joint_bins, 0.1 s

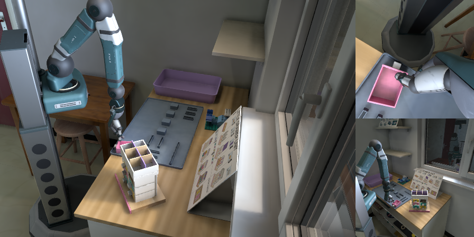R joints 35 33 147 0 -169, 280 -182 55, 42 -43 -80, -55 58 -60, 0, tips 50 47 117, 21 50 122, 6 41 64. Torso joints 656. Base. Camera 49 -1319 948, 34 75 -56, 92 -38 5

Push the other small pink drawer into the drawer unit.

128 133 126 125 130 0 128 128 128 128 128 128 128 128 128 128 128 128 128
